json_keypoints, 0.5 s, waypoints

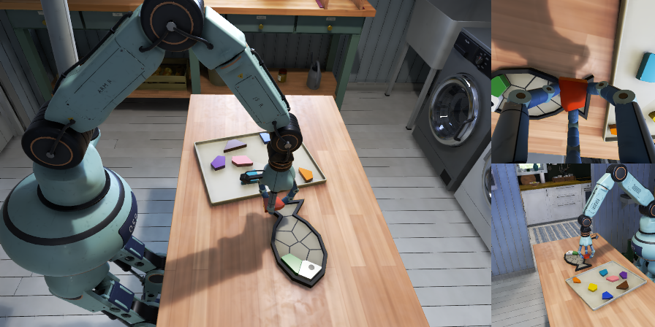R 472 31 875, 0 1 -100, 31 95 1, 45, tips 0 -30 146, 27 15 147, -26 15 146. Base. Camera 356 -583 1604, 3 73 -69, 100 -2 3
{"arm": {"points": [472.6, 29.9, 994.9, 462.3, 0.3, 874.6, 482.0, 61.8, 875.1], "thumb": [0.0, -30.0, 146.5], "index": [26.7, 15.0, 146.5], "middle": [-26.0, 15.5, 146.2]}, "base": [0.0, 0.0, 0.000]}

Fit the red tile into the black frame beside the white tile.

{"arm": {"points": [562.6, -85.8, 979.7, 576.0, -107.3, 859.7, 549.5, -64.2, 859.7], "thumb": [0.0, -20.4, 143.3], "index": [15.7, 7.3, 142.5], "middle": [-16.3, 9.9, 142.3]}, "base": [0.0, 0.2, 0.000]}
